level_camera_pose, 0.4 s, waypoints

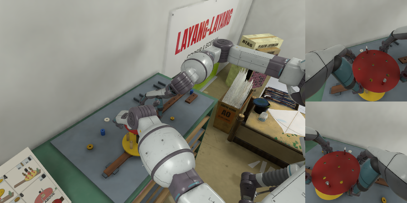R 32 686 750, -18 95 -24, -73 4 68, 104, tips 17 -5 152, 31 122 154, 9 117 154. L -53 684 634, 18 95 25, 86 -3 -52, 101, tips 17 2 153, 32 -123 154, 9 -114 155. Base. Camera 1677, 4 63 78, 100 -7 0
R508672438482595476427504568104t500500500i500500500m500500500 L487671408518595525586497448101t500500500i500500500m500500500 B500500500

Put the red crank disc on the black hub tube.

R506675430482595476427504568088t507504501i502498500 L486675402519595525586497448088t505497501i501507501m500498500
